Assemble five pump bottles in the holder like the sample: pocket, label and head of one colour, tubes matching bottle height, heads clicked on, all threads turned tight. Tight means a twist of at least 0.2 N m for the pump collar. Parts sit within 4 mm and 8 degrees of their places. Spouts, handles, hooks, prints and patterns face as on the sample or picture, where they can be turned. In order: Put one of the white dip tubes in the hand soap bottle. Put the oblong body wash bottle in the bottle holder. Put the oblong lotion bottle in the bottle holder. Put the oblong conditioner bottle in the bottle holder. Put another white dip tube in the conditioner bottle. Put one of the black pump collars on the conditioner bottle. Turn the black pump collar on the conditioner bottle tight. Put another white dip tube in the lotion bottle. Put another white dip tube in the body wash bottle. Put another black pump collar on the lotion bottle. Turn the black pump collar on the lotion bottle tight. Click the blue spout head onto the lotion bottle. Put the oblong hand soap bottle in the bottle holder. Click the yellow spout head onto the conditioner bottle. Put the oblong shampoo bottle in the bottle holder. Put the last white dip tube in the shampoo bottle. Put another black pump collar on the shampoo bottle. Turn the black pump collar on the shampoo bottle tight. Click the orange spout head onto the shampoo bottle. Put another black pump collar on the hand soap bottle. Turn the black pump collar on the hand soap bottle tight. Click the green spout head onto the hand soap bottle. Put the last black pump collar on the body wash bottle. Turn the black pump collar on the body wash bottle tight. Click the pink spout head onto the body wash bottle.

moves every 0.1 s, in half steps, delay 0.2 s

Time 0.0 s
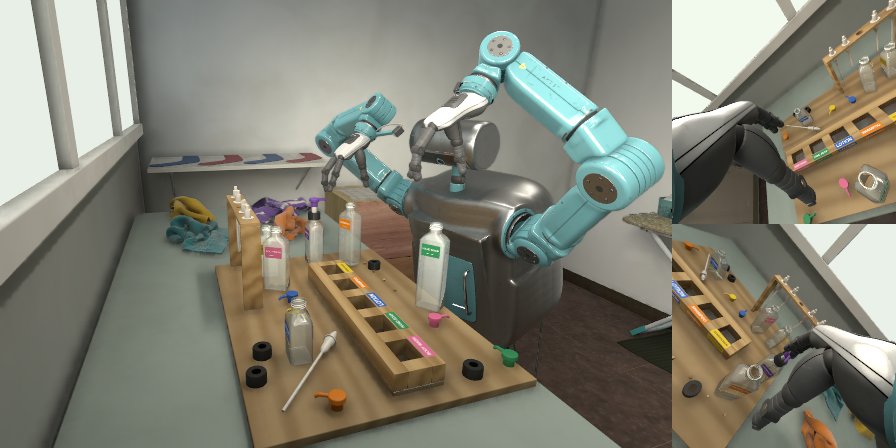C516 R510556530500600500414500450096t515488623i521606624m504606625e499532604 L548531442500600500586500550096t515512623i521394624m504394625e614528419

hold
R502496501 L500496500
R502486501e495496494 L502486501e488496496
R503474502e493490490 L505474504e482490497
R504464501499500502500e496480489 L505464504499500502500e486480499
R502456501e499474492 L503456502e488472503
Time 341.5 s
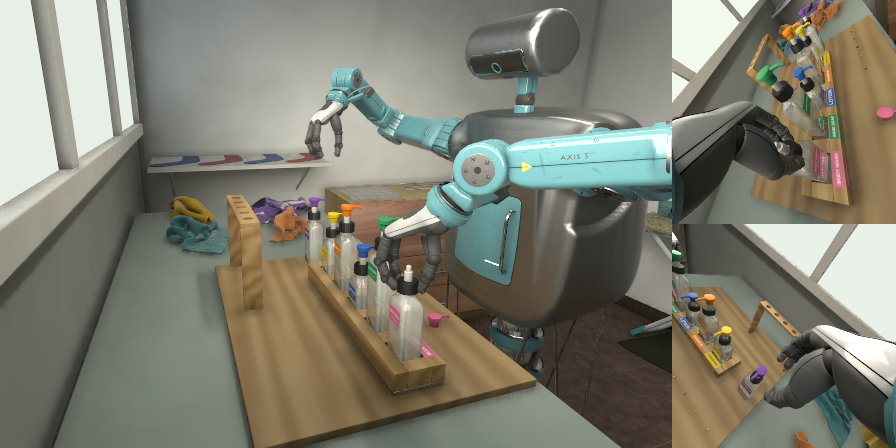C516 R496535536512598484421500439044t515517624i524577625m506576626e550522608 L530570404500600500579500439023t521474624i524435625m506436625e609511352

hold
Lt486471489
L500500500
hold
Lt494486496i499508498m500505498
Lt501500500i500501500m500501500
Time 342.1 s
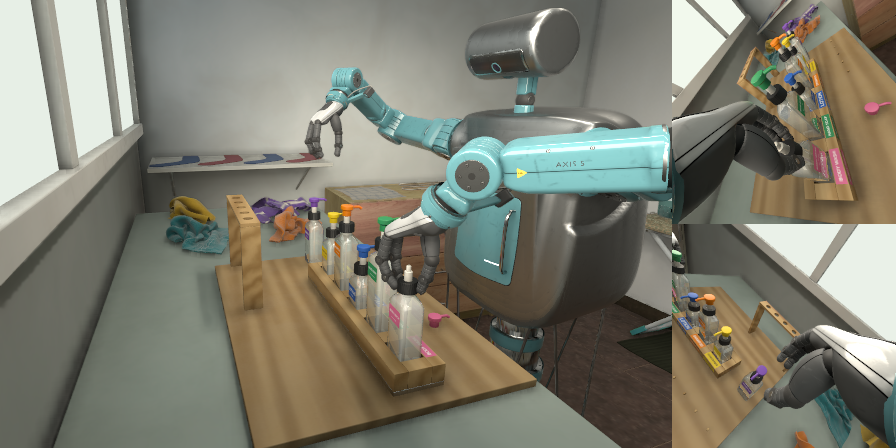C516 R496535536512598484421500439044t515517624i524577625m506576626e550522608 L530570404500600500572500430023t522474624i524435626m506436625e608512352

Lt500501500i500499500m500499500
Lt498501500i500499500m500498500
Lt497501500i500498500m500497500
Lt497502500i500498500m500496500
Lt495508500i500491499m501490500
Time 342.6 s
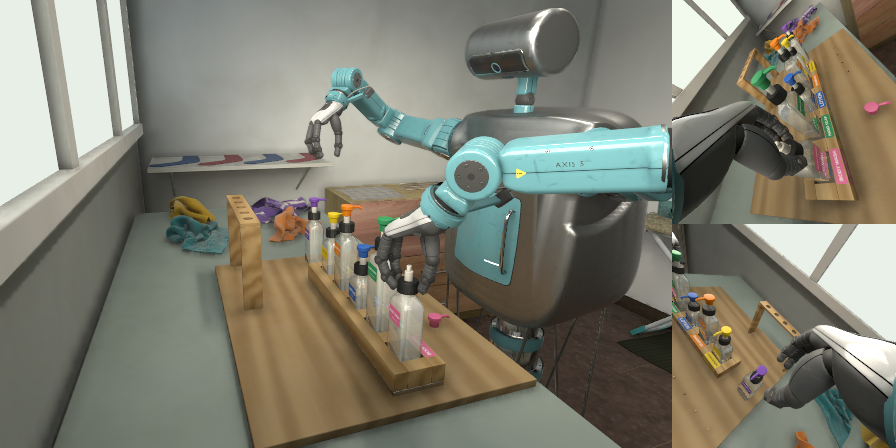C516 R496535536512598484421500439044t515517624i524577625m506576626e550522608 L530570404500600500571500429027t524476624i524433626m505435625e608512352

Lt494508500m501490500
Lt494505500m501493500
Lt496501500i500498500
hold
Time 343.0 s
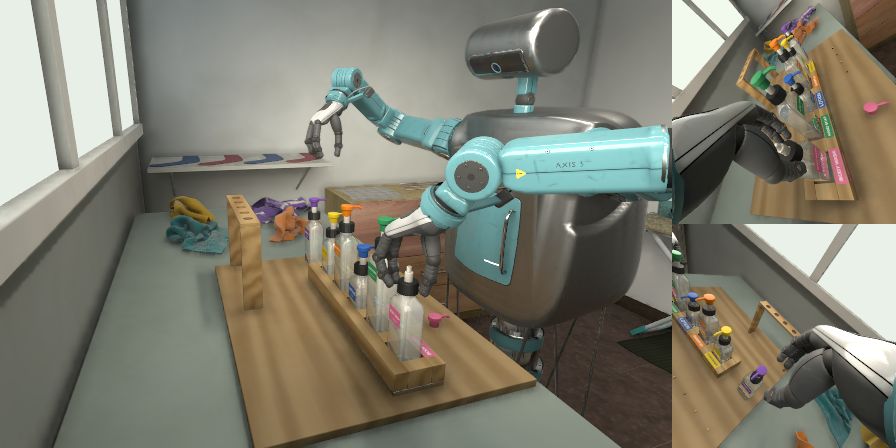C516 R496535536512598484421500439044t515517624i524577625m506576626e550522608 L530570404500600500570500429043t519483624i524425625m506425625e608512352

L500498500
L500492500e501488503
L500480500
L500458500500502500500t499500500
L500432500500504500500
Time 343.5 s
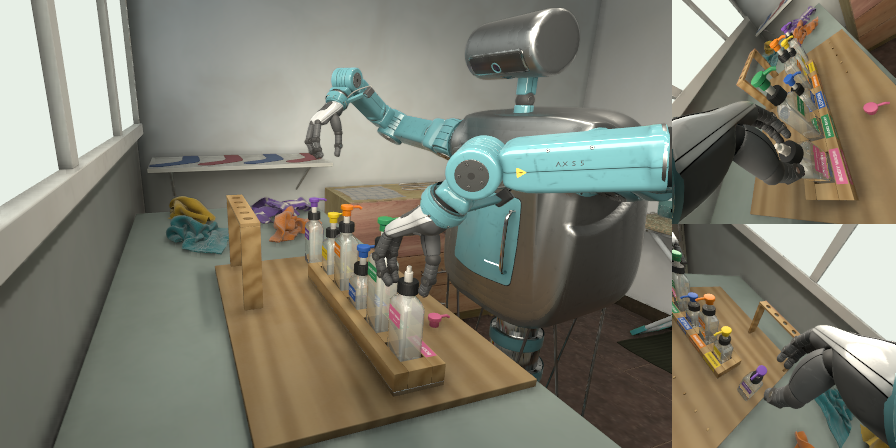C516 R496535536512598484421500439044t515517624i524577625m506576626e550522608 L530569404500600500570500429044t516483624i524424625m506424625e608511352

L502414501500512500500
L502402505500524500500
L512410521500532500500e485468512
L526430547500536500500
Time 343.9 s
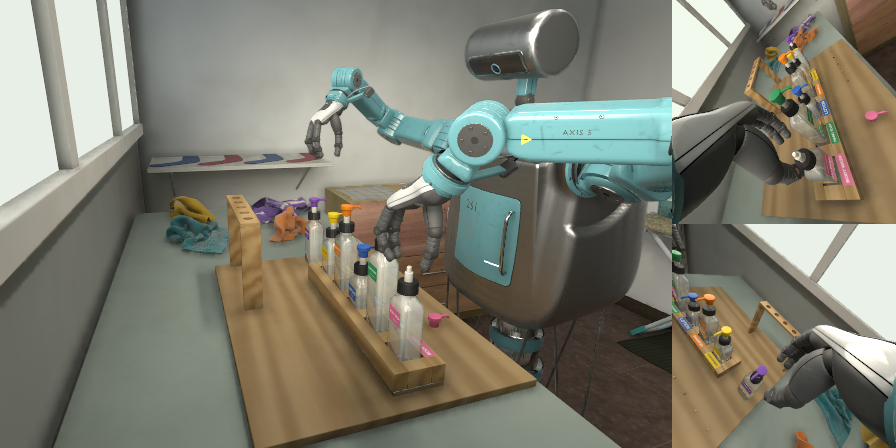C516 R496535536512598484421500439044t515517624i524577625m506576626e550523608 L530557404500600500568500426044t515483624i524424625m506424625e609508353

L540462569500538500500
L550494583501536498500
L550526583501536498500
L547550578500536500500e473504505
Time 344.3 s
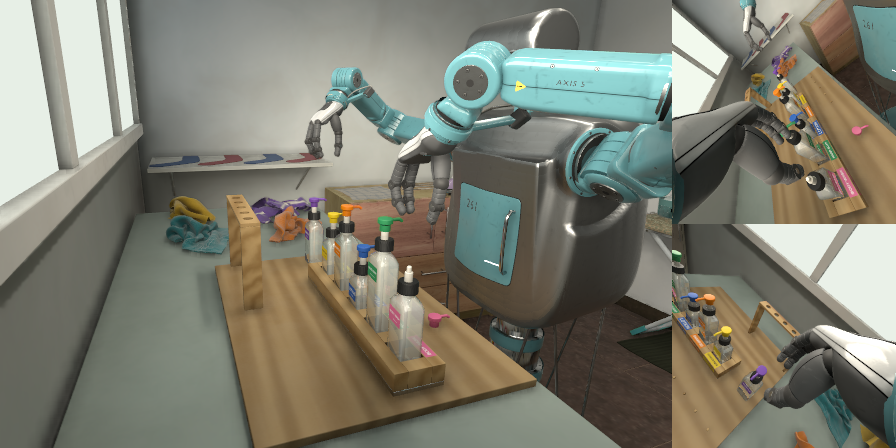C516 R496535536512598484421500439044t515517624i524577625m506576626e550522608 L535542413499600500547500412044t515483624i524424625m506424625e605502355

L542568569500534500500e466508507
L536580561501532498500e462512506
L530590553503530499500e454522510
L527594545502526501500e454528510
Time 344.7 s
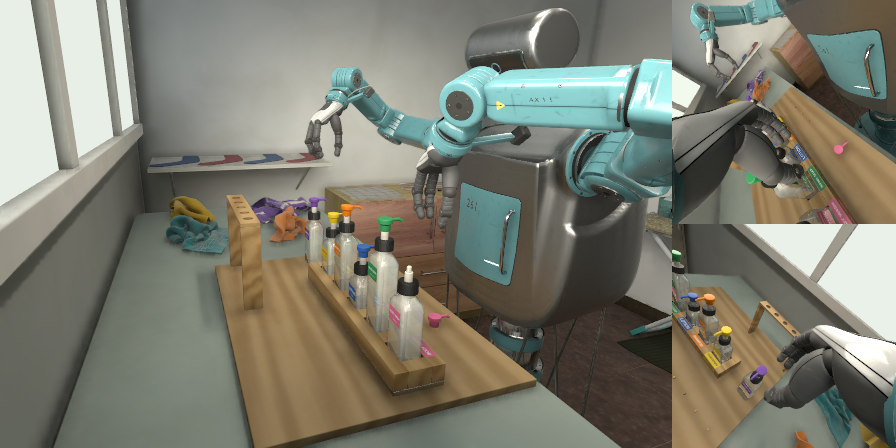C516 R496535536512598484421500439044t515517624i524577625m506576626e550522608 L545551429500600499523499403044t515483624i524424625m506424625e600502357

L522598535502520501500e457534508
L517600525500516500500e458540506
L509602516500510500500e464542507
L504600508e467542510
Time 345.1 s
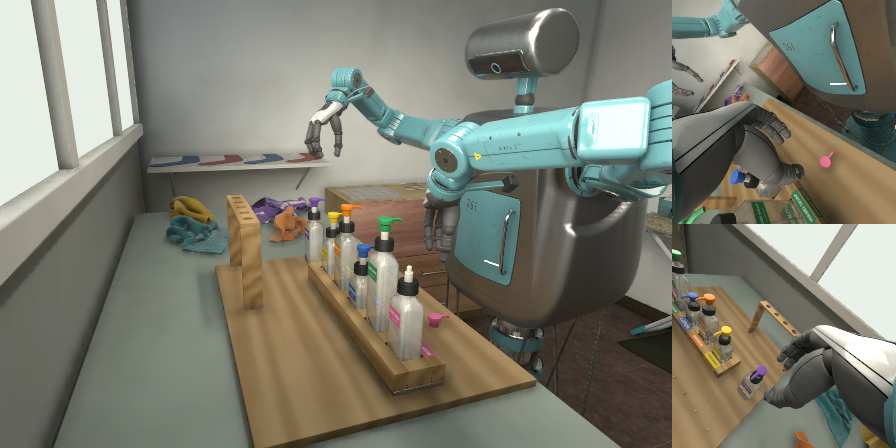C516 R496535536512598484421500439044t515517624i524577625m506576626e550522608 L550570439500600500504500400044t515483624i524424625m506424625e590508359

L501582503e476536509
L502558501e486526504
L500530500
L500514500
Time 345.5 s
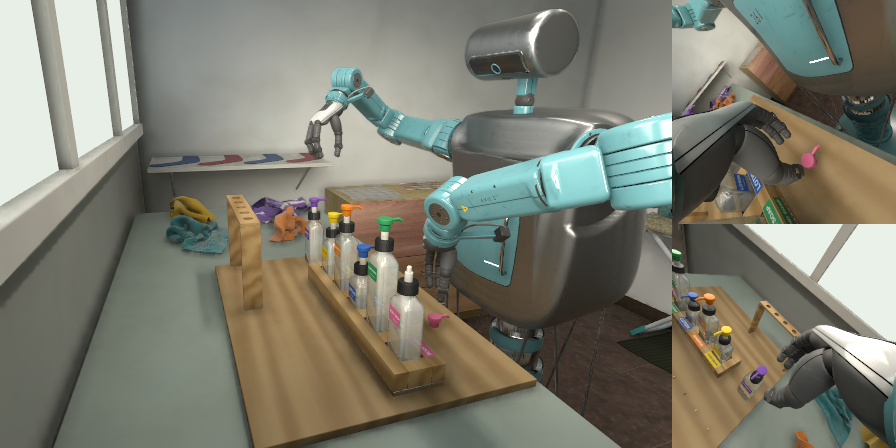C516 R496535536513598484421500439044t515517624i524577625m506576626e550523608 L552591441500600500500500400044t515483624i524424625m506424625e583516360

hold
hold
hold
L500498500500502500500
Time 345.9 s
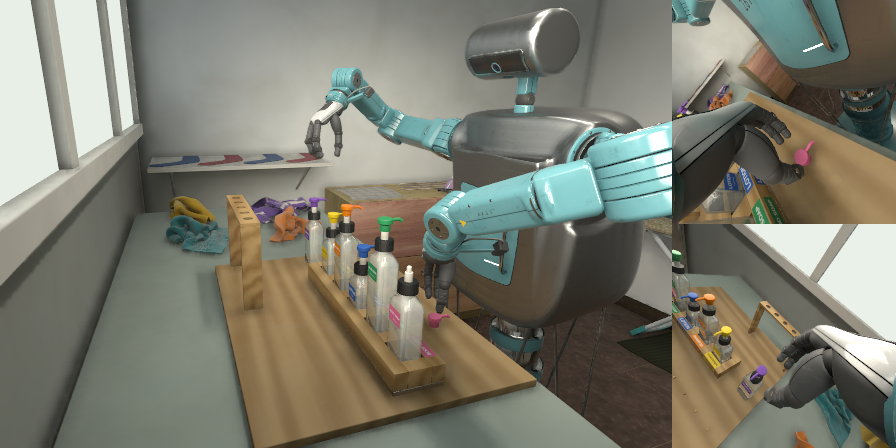C516 R496535536512598484421500439044t515517624i524577625m506576626e550522608 L552595441500600500500500400044t515483624i524424625m506424625e582518361

hold
L500504500500500500500t500499500
L500514500t501492499i500504500m500503500
L500524500t500498500i500502500m500502500
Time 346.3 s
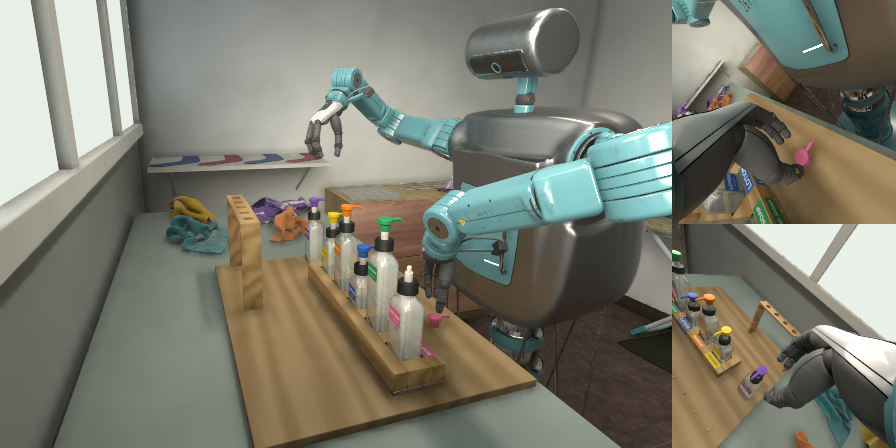C516 R496535536512598484421500439044t515517624i524577625m506576626e550522608 L552595441500600500499500400044t515483624i524424625m506424625e582518361

L500534500t500494500i500503500m500503500
L500534500t501485497i499508499m500508498
L500528500t500497500i500502500m500501500
L500516500t500504501i500499501m500499501
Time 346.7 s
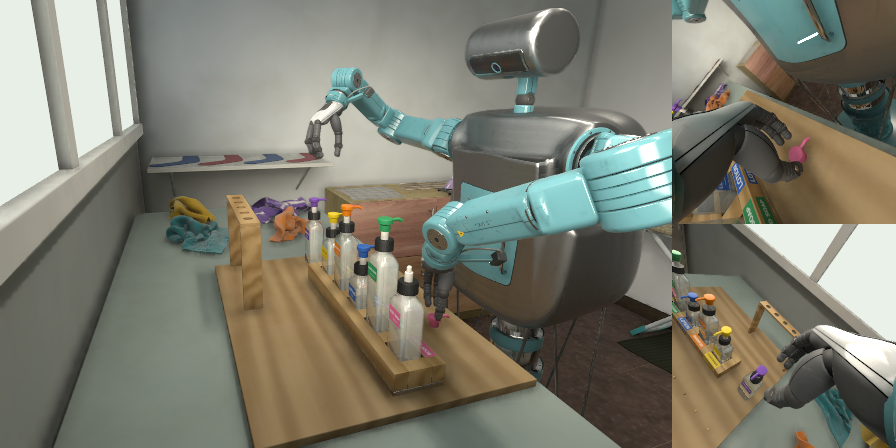C516 R496535536512598484421500439044t515517624i524577625m506576626e550522608 L552600441500600500499500400036t515478624i524427625m506426625e581521361

Lt499510502i501496501
L500502500
hold
Lt500501500
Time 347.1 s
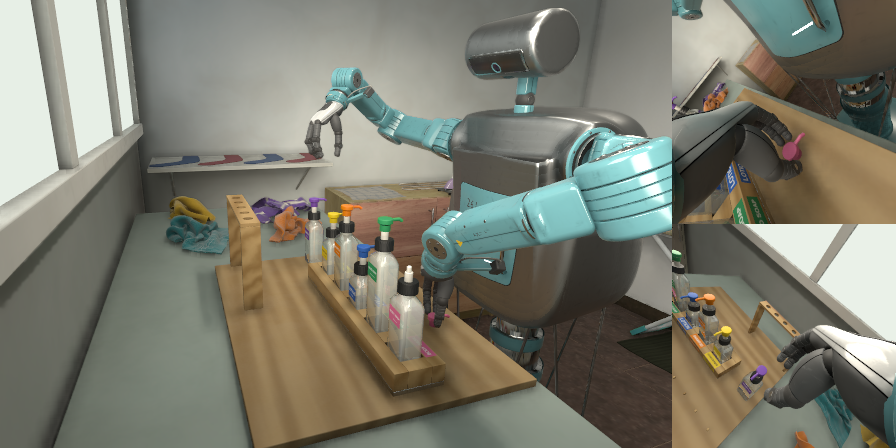C516 R496535536512598484421500439044t515517624i524577625m506576626e550522608 L552603441500600500499500400036t515478625i524427626m506427625e580523361

Lt500495500i500504500m500503500
Lt500493500i500507500m500505500
Lm500505500
Lt500494500i500507500m500505500
Lt500495500i500507500m500505500
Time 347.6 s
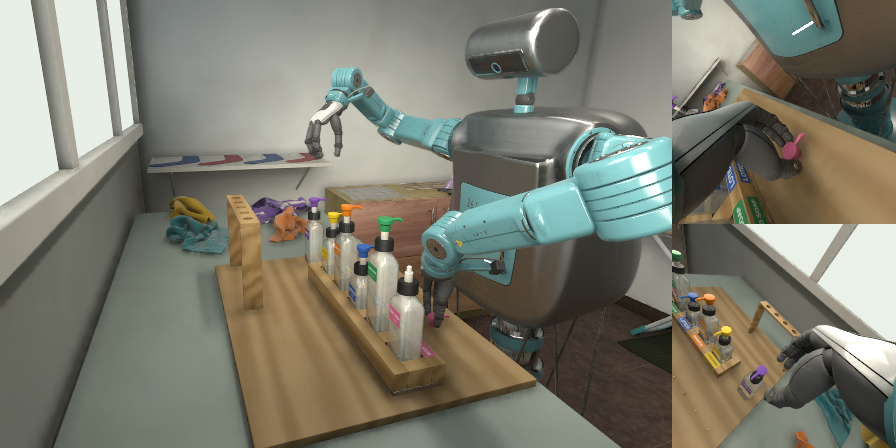C516 R496535536512598484421500439044t515517624i524577625m506576626e550522608 L552603441500600500499500400029t515475625i524432626m506430626e580523361

Lt500495500i500507500m500505500
Lt500500499i500502499m500506499
Lt500500499m500506500
Lt501492498i499506498m500502499
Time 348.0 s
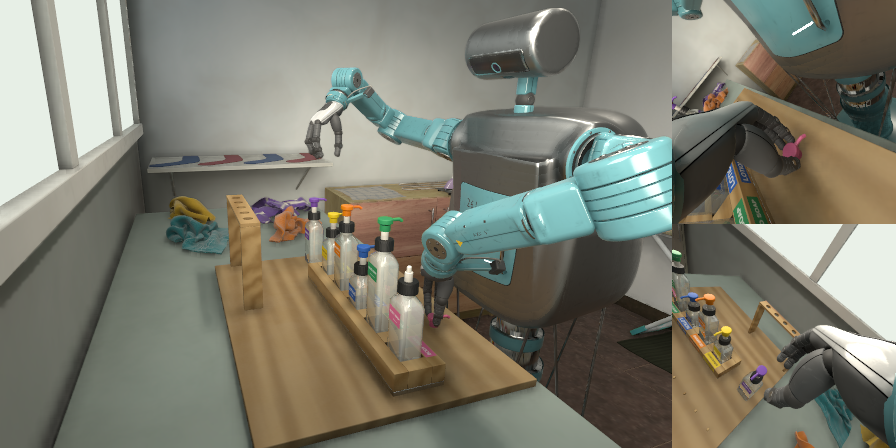C516 R496535536512598484421500439044t515517624i524577625m506576626e550522608 L552603441500600500499500400020t515472625i525437627m506436626e580523361

Lt501484496i499509498m500503498
L500498500t502482495m500503497
L500486500t502483496i498509498m500505498
L503472499t502485496e508480496
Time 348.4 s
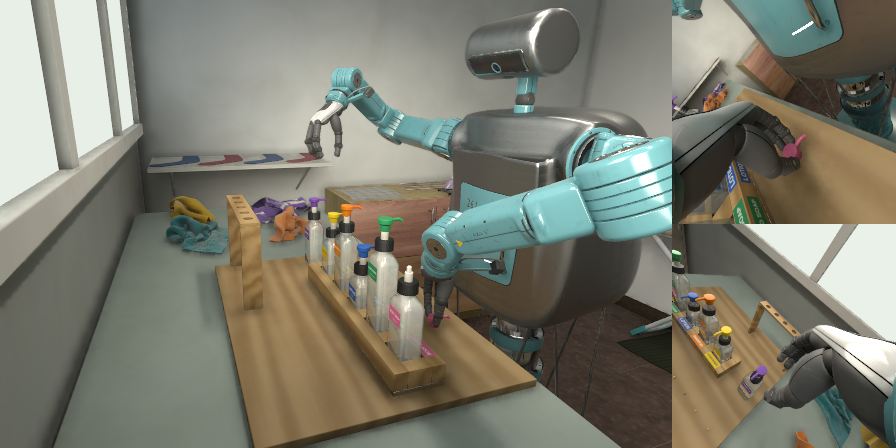C516 R496535536512598484421500439044t515517624i524577625m506576626e550522608 L552603441500600500499500400018t514471624i525438626m507437625e580523361

L516450491m499507498e525466488
L530430481i498510497m499507497
L543418473500498500500
L545414467t503483495i498511496m500508497
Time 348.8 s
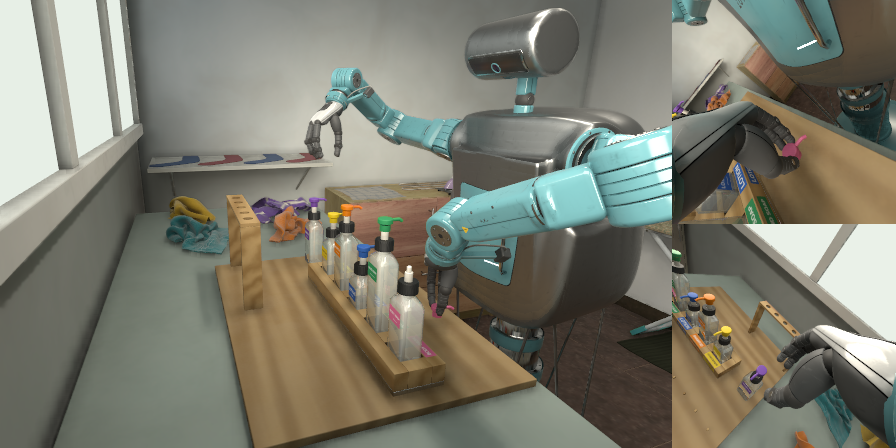C516 R496535536512598484421500439044t515517624i524577625m506576626e550522608 L554595440500600500499500400018t514470624i524438626m506436625e582519360

L530414457t503481494i498512496m500508497
L507416449501498498500t503480494e574484481
L477424443e550482490
L453432439
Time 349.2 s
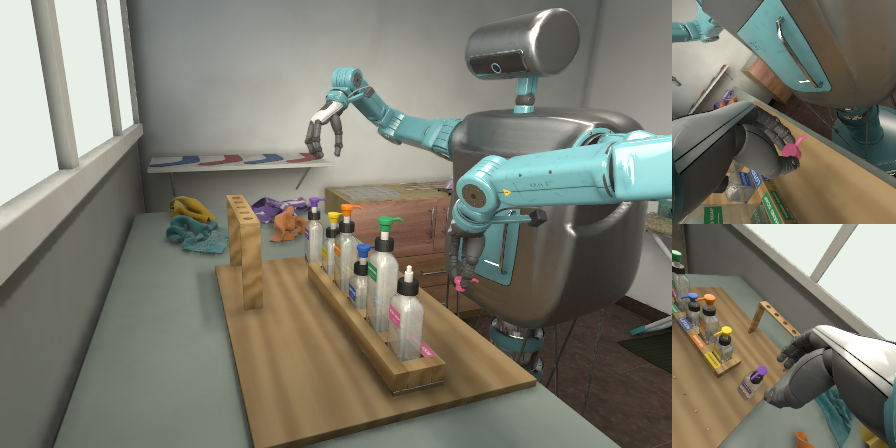C516 R496535536512598484421500439044t515517624i524577625m506576626e550522608 L561577432499600500500500400017t514470624i525438626m507437625e599514354

L436442442498498499500
L427448443
L424452444
L424452444e466480513
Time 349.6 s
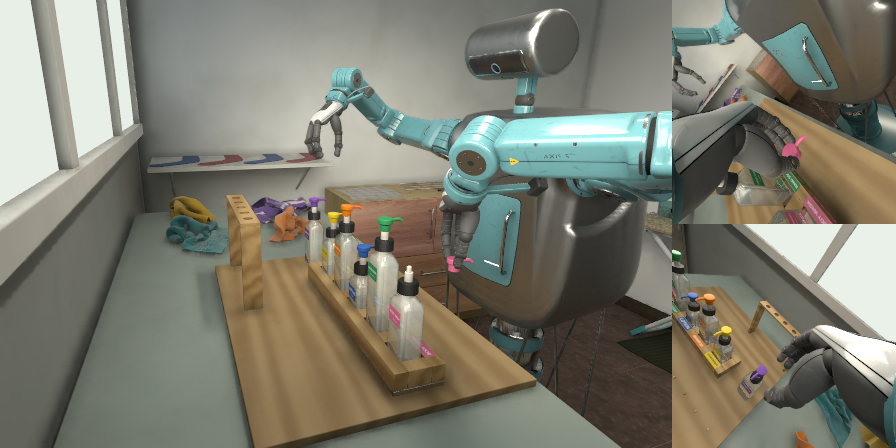C516 R496535536512598484421500439044t515517624i524577625m506576626e550522608 L551564420500600500502500400017t514470624i525438626m507437625e605511353

L428454445500498500500e465478515
L435458450e465482515
L452470462e470490513
L468482476e480492510
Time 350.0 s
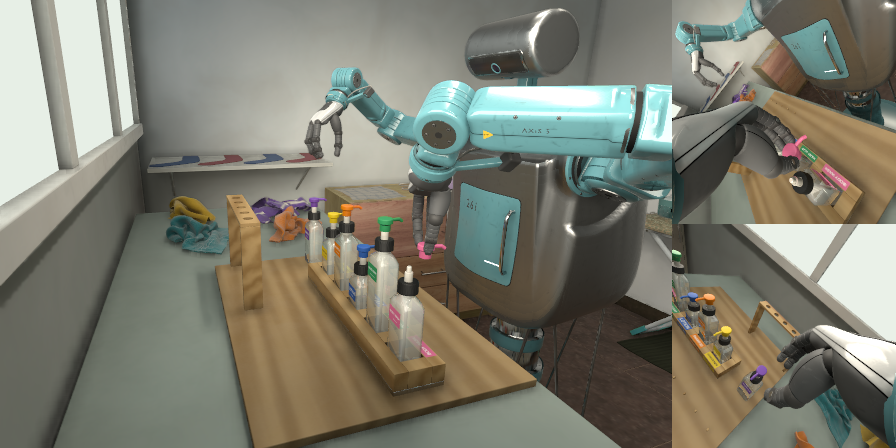C516 R496535536512598484421500439044t515517624i524577625m506576626e550522608 L536554408500600501503501400017t514470624i525438626m507437625e599507355

L484492490t504480494i497512496m499509496
hold
L500500500
hold
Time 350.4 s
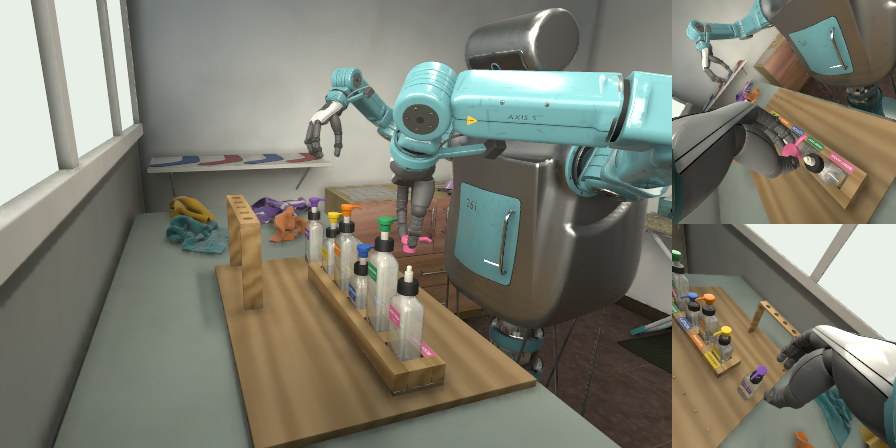C516 R496535536512598484421500439044t515517624i524577625m506576626e550522608 L530550404500600500503500400017t514470624i525438626m506437625e594506358

hold
L502512501500494500500
L502524501498488499500
L503528499499488497500
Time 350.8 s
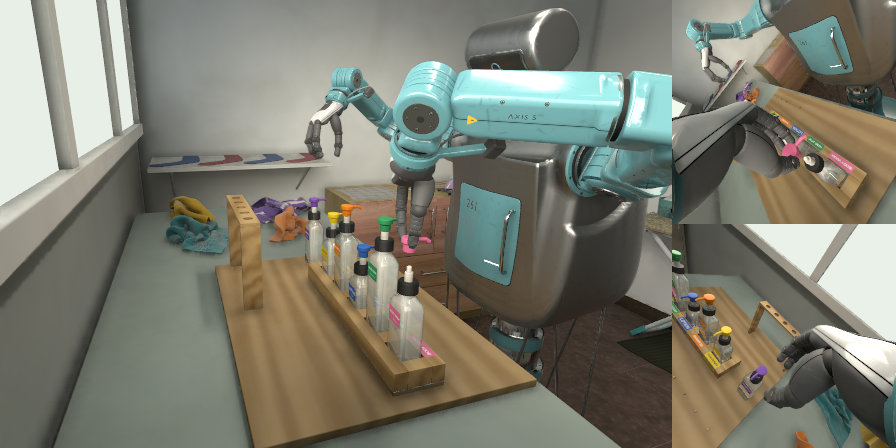C516 R496535536512598484421500439044t515517624i524577625m506576626e550522608 L530550404500600500503500400017t515470624i524438626m506437625e594506358

L503524499501492498500
L502514501
L500506500500498500500
hold
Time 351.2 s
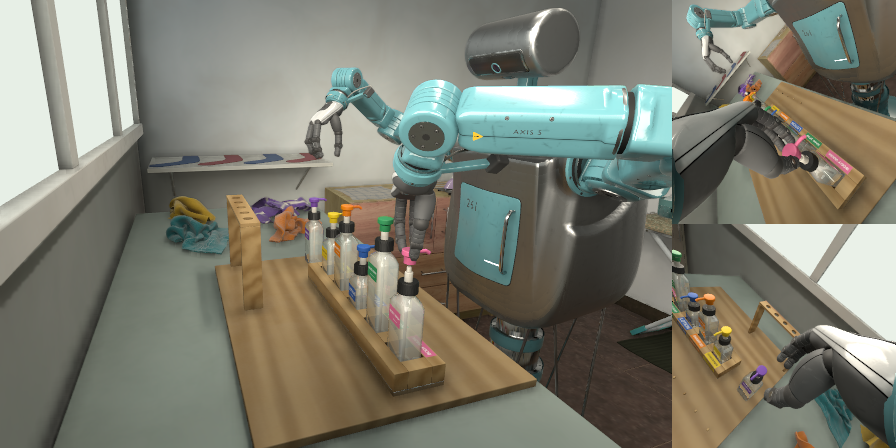C516 R496535536512598484421500439044t515517624i524577625m506576626e550522608 L530555404501600500511500401017t515470624i524438626m506437625e596507356

L500500500
hold
L500502500
L500508500
L500514500
L500514500
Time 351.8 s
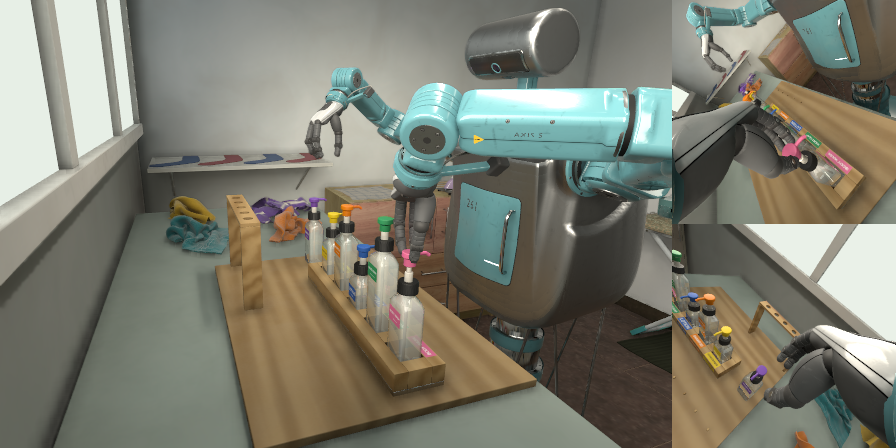C516 R496535536512598484421500439044t515517624i524577625m506576626e550522608 L530556404501600500511500401017t515470624i524438626m506437625e596508356

L500514500m500507497
hold
hold
L501508498
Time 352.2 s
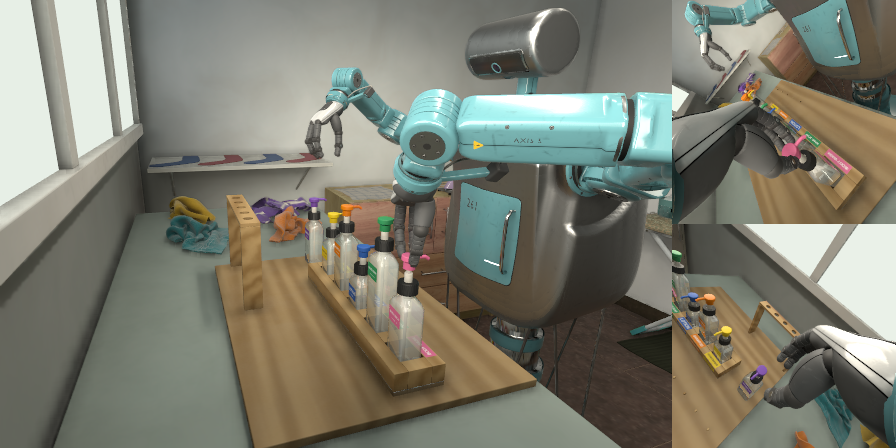C516 R496535537512598484421500439044t515517624i524577625m506576626e550522608 L530558404501600500511500401017t515471624i524438626m506437625e596509356

hold
Lt504476492i497514495m500509497
L501512498t504470488i497517493m500512495
L501518498t505469488i497518493
L501522498
L501526498
L501528498
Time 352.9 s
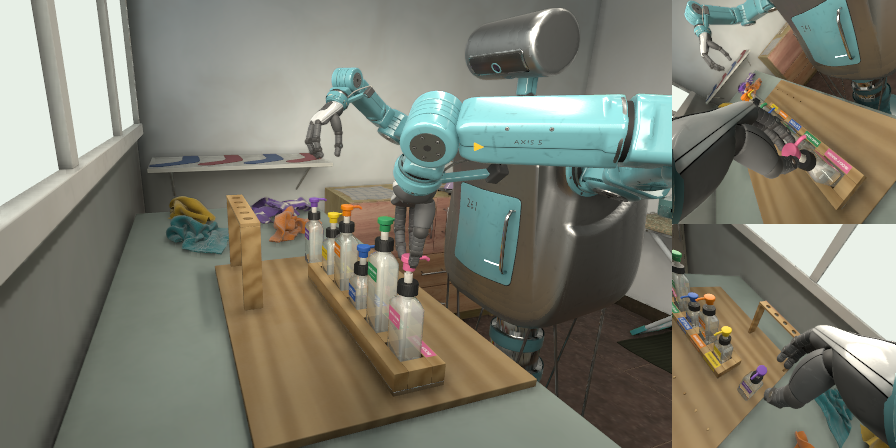C516 R496535537512598484421500439044t515517624i524577625m506576626e550522608 L530558404501600500511500401017t515470624i525439626m507437624e596509356

L501528498t504469488i495516494m499513495
L501528498
L501526496
L499516496
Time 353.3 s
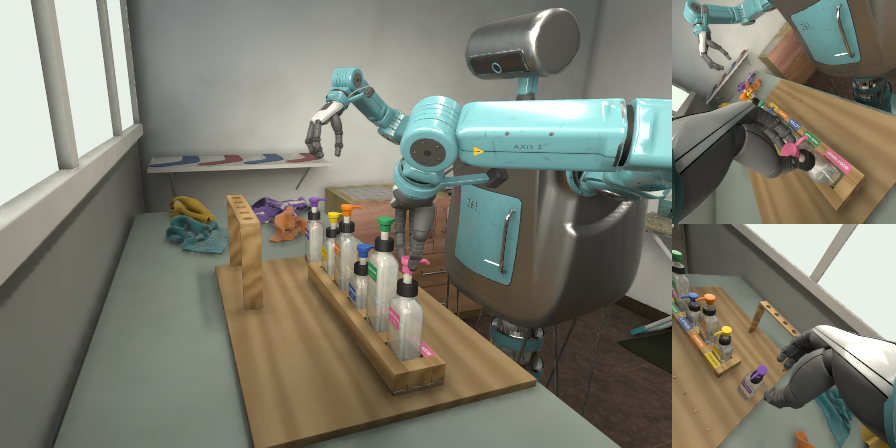C516 R496535537512598484421500439044t515517624i524577625m506576626e550522608 L530559404500600500511500401016t514470624i526439626m507438624e596510356

L499502496e499494502
L501496498
L501492498
hold
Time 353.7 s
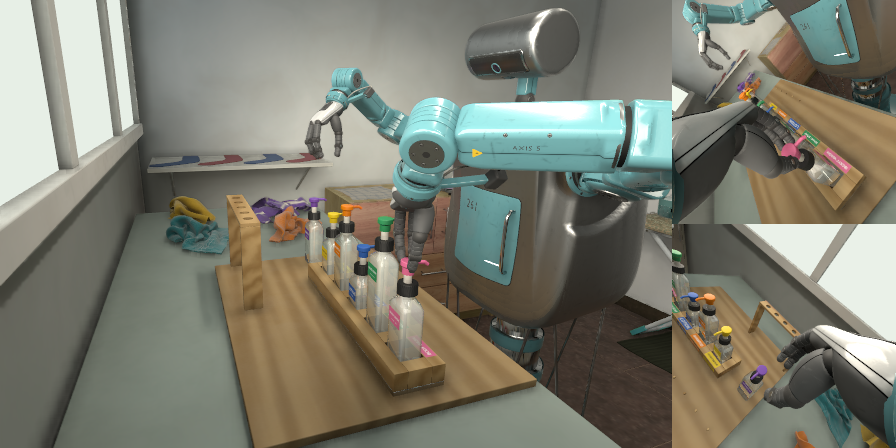C516 R496535537512598484421500439044t515517624i524577625m506576626e550522608 L530560404501600500511500401017t514470624i524439626m507437625e596509356

hold
hold
Lt503476492i498513496m499510496
Lt501492498i499505499m500504499
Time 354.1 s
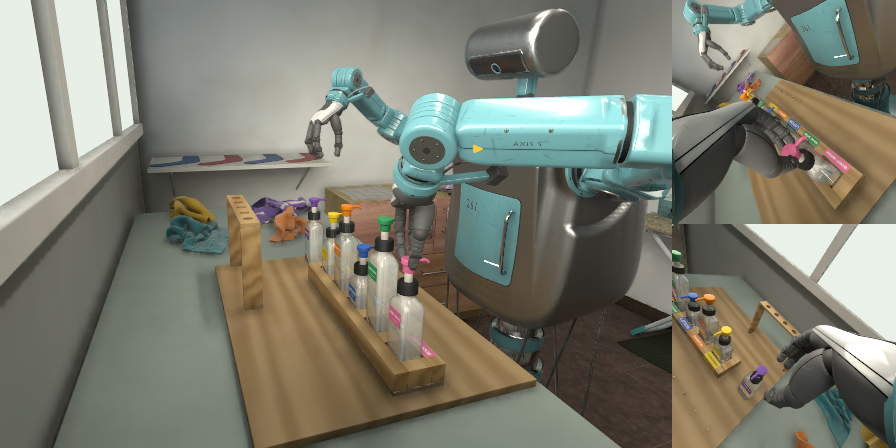C516 R496535536512598484421500439044t515517624i524577625m506576626e550522608 L530559404501600500511500401017t514470624i524439626m507437625e596509356

L500500500t500501500i500499500m500499500
Lt500501500
Lt500501500i500498500m500498500
Lt500502500i500498500m500498500
Lt501505500i499493500m500494500
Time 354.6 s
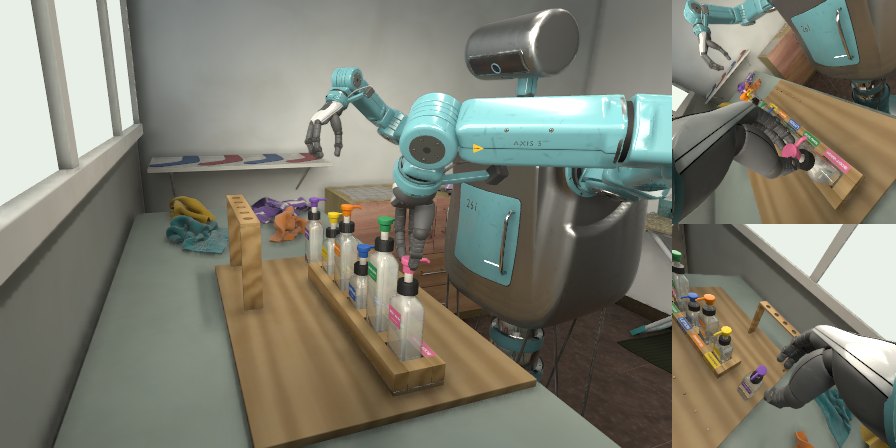C516 R496535536512598484421500439044t515517624i524577625m506576626e550522608 L530559404501600500511500401021t514473625i524437626m506436625e596509356

Lt501510499i499487499m500488500
Lt501507499i499490499m500491500
Li500495499m500496500
Lt501501500
hold
